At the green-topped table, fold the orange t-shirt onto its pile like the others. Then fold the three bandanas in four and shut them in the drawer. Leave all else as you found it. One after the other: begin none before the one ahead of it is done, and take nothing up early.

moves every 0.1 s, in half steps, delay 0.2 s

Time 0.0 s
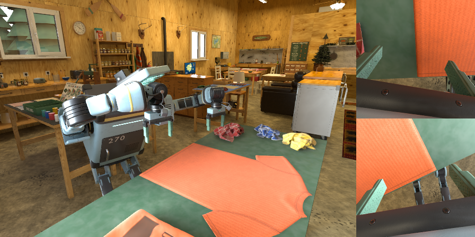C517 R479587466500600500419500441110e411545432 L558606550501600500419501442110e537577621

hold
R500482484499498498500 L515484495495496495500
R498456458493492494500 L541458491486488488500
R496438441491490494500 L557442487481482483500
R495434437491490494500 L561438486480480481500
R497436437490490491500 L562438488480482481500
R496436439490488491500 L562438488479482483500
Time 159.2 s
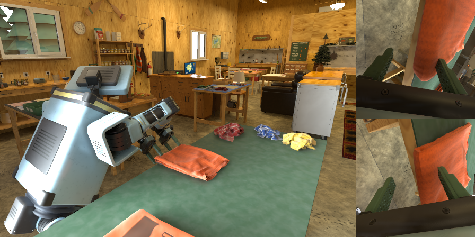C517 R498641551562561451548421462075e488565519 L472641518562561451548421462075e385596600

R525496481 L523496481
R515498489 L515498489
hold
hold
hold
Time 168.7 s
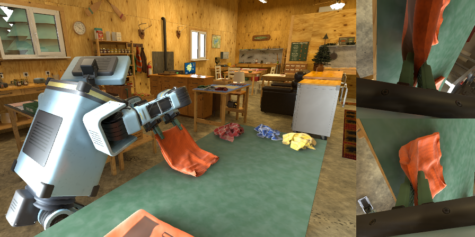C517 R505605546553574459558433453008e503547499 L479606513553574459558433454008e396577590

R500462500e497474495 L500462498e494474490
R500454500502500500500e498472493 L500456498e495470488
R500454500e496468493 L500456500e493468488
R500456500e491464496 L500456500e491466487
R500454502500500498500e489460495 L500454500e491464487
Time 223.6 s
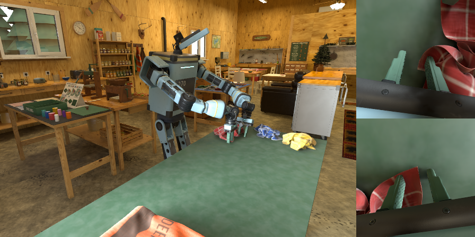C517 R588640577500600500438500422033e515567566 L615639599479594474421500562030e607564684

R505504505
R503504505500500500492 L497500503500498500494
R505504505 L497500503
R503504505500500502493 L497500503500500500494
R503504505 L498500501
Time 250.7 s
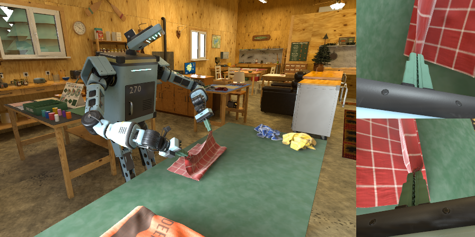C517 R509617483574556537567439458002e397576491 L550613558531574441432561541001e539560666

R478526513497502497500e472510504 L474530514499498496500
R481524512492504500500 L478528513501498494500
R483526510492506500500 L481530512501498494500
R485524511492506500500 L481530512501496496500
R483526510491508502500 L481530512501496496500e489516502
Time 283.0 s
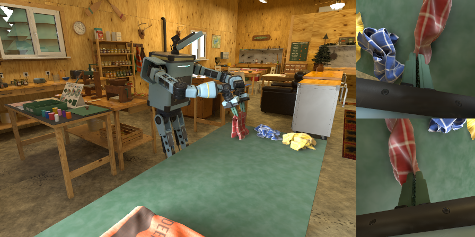C517 R604603602544590494573461444002e505554594 L624603628512588454428539557003e610548728

R465528527494500492500e466518486 L465528527495500495500
R467528525494500492500 L465528525495500495500
R467530525496500493500 L467528527496500493500
R467528525496500493500 L469528527494500492500
R467528525494500492500 L467530525494500492500
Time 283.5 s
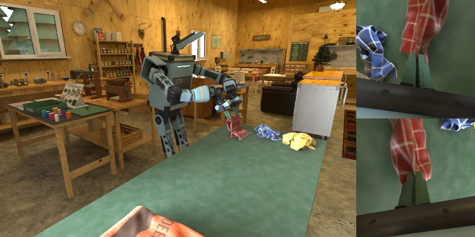C517 R595610610550586489569453446002e495560590 L614610635518584449430547554003e611553738

R467528525494500492500 L470530524494500490500
R469528525494500490500 L470528524494500490500
R470528524494500490500 L469528525494500492500
R470528524492500490500 L470528524492500492500
R470528524492500490500 L470528524492500490500
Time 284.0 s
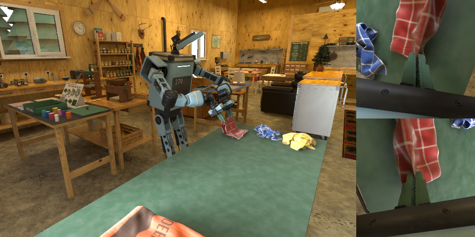C517 R585619617558580484565443449002e486568590 L605619643525579444435556551003e609562747

R467530525494500492500 L469530525494500490500
R467528525494500492500 L468530523494500490500
R470530524492502490500 L468530523492500490500
R470534524492502490500 L470532524492500490500e483528521
R470534524492500490500 L470534524492500490500
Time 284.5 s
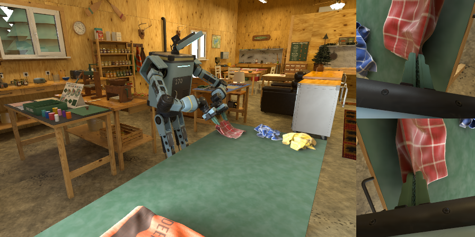C517 R577626623563575479560436453002e480575592 L597626648531573439440564547003e606569752

R470532522492500490500 L470532524492500490500
R468534523492500490500e476524515 L467534525492500490500
R470530524494500490500 L472530522492500490500
R482518514 L482518514
R495506505499500498500 L495508505
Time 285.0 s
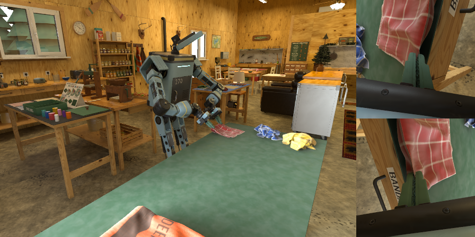C517 R569635630570566474554427458002e472583597 L588635655537565434446573542003e600578758

R500502500
hold
hold
hold
hold
hold
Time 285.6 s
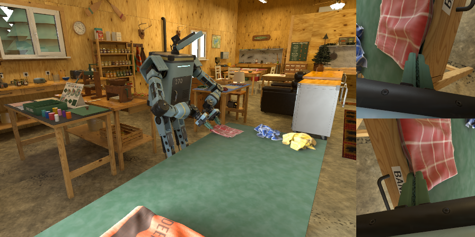C517 R567637631571565473552425459002e470585598 L587637656538564433447574541003e598580759

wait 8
R500502502500500502512 L499502504500500500512
R497504503500500502532 L497502505500502500532
R497504503 L497502503
R498504501500500500525 L498502501500500500524
L498502501
R498500501
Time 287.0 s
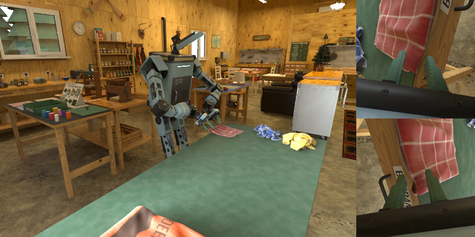C517 R567637632571565473553426459041e471585598 L587637657538564433448574542041e598580760

L498500501
R495500503 L495500503
R483494512502500500500 L482496514501500502500
R468488523503500503500 L469490525503500503500
R462486530503500505500 L462486530503500503500
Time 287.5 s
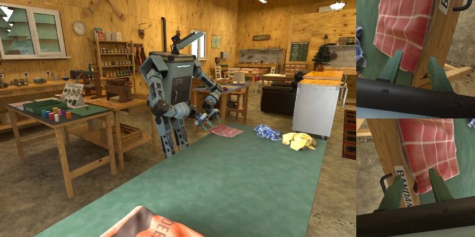C517 R565637633571566473553426459045e469585599 L585637658537565433447574542045e597581761

R464486528503502505503 L465484527503498505503
R475482508505508505500 L484480517504492507500
R489476487508514508500 L502476507508484510500
R495472478510518511500 L510472500510480511500e510490478
R497472479510518511505 L510472500510480511504e510490474
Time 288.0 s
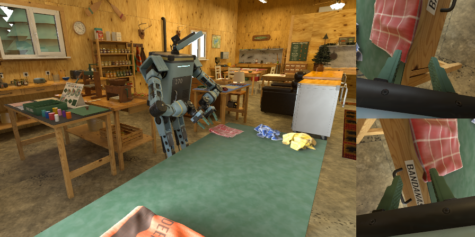C517 R557632637565571473555431452048e467585598 L579632664537570439440569541048e597581763

R496472481510518511500 L510472500510480511500
R494474480510518511500 L510474502510480511503
R494470480510518511500 L512470501510480511500
R494472480508518510505e514486491 L512470501510480511500
R494472480508518510500e514486491 L512472501510480511500
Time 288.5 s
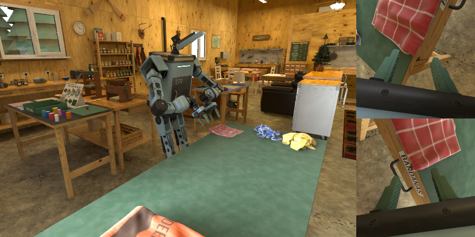C517 R556625632554579470552441438053e469584597 L581625665540578452428559535055e599579757

R494472480510518511500e512490493 L510472500510480511505
R494472480510518511500 L510472502510482511500
R496474483508516508500 L510474502508482510500
R497482489505510505500 L506482499505488505500
R499494496501504502503
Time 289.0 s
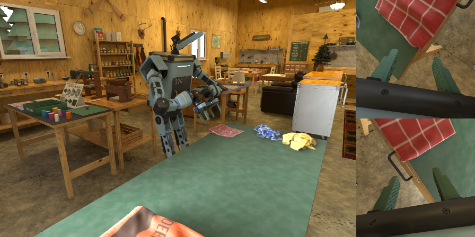C517 R554617626541586469545452425058e472581595 L584617665539586466416548526060e600578751

R500500500
hold
hold
hold
R510492494506512501504 L509494498501488506504
R519486490512524503508 L518486494501476513509
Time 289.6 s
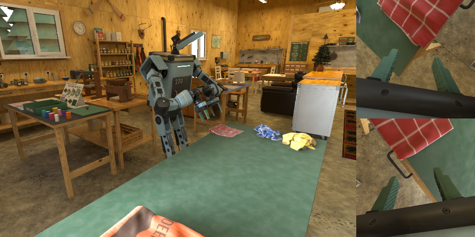C517 R554616626539587469543453423061e473580595 L585616665539587469415547523060e600577749

R526482488512528503500 L521482491501472513500
R524482487511528505505 L519482490501472513504
R521482489513528505500 L518482492501472513500
R521482489513528505504 L518482492501472513505
R523482489511528505500 L521482491501470513500
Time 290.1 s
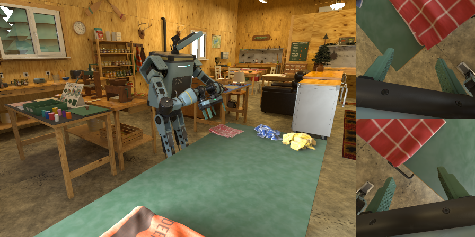C517 R559612623530591471526463411074e480580597 L589612663536591478407537504073e599577745

R523482489512528503505 L519482490501472513505
R523482489514528503500e533484502 L518482492501472513500e509482481
R523482489511528505504e535470492 L519480490499472512504e519470482
R523480489511528505500e535468492 L519480490499472512500e518468484
R523482491514528503505e530470493 L518482492501472515505e516470483
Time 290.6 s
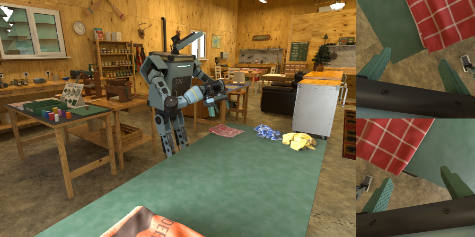C517 R566606619518595476499476403087e491577600 L595606660528595488406525476087e600574738

R523482491512528503500e529468492 L518482492501472515500e516468485
R523482491511528505504e528466494 L519482490501472513504e516466485
R523482491513528505500e528466494 L519482490501472513500e514466485
R523482489514528503505e524466493 L519482490501472513505e513468487
R523482489512528503500e524466495 L517482490501472513500e513468487
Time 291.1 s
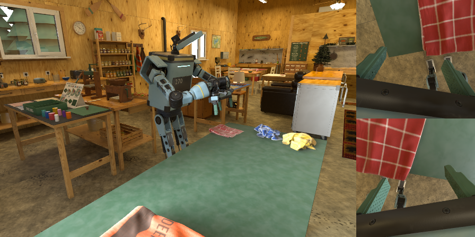C517 R572601617508598484473487405096e499568598 L600601658518598495414513451096e605565734

R523480491512528503505e524464495 L517480490501472513504e513466489
R523480491513528505500e523464497 L517480490501472513500e513466491
R525480492513528505504e523464497 L517480490501472515505e513466491
R525482492512528503500e521464499 L517480490501472515500e510466492
R523482491512526503500e518468500 L517482490499474512500e508470494
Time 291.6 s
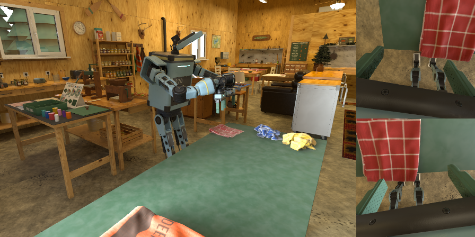C517 R579596614502600495449496414110e506558597 L605596655505600499429504430110e608556730

R514488495508516502500e512480501 L510488492499484506500e505480495
R504498499
hold
hold
hold
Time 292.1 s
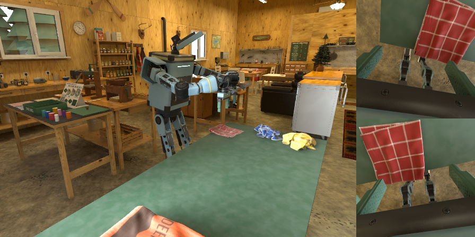C517 R582594613500600500438500421110e508554597 L607594653500600500439500421110e609552729

hold
B504501500
B516504500
B531508500
L511506497501500502500 B541510500
L511506497 B541510500
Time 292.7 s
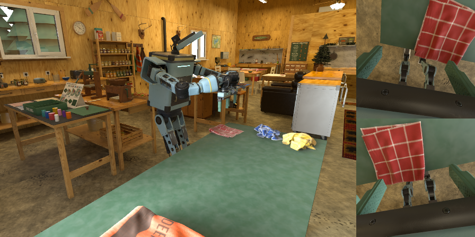C517 R583593612500600500438500421110e511554596 L608593653501600499438500421110e612552728

B531508500
B515504500
L488494505
B499499500
hold
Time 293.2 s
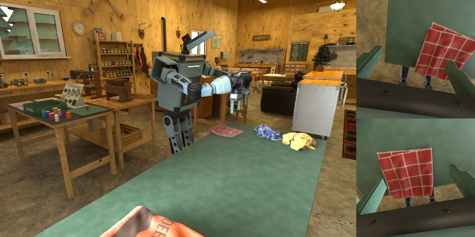C517 R602594604499600500438500421110e528554589 L627594645499600500438500421110e628551721

B502501500
B504502500
B506501500
B506501500
R499500498 B507502500
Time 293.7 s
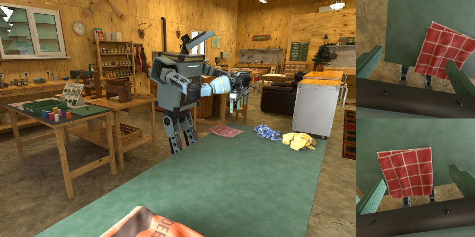C517 R602594604500600500438500421110e528554588 L627594645500600500438500421110e629552720

B507502500
B508502500
B508502500
B508502500
B509502500
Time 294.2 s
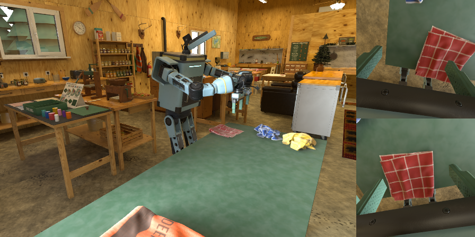C517 R605593603500600500438500421110e531554587 L630593643500600500438500421110e632552719

B510502500
B510502500
B510502500
B510503500
B510503500
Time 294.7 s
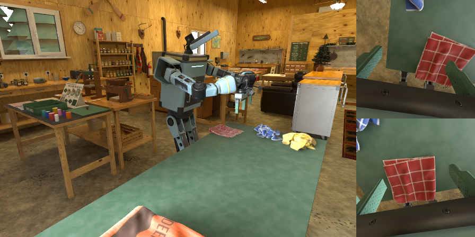C517 R610593600500600500438500421110e536554584 L635593641500600500438500421110e637552717

B510503501
B510502501
B510502500
B510502499
B510503500
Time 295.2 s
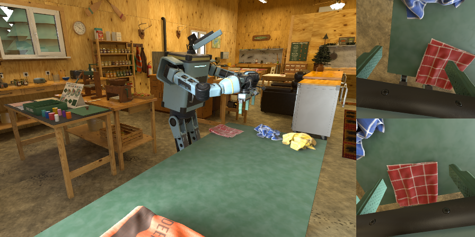C517 R615593598500600500439500421110e542554582 L640593639500600500438500421110e642552715

B509503500
B509502500
B508502500
B508502500
B507501500
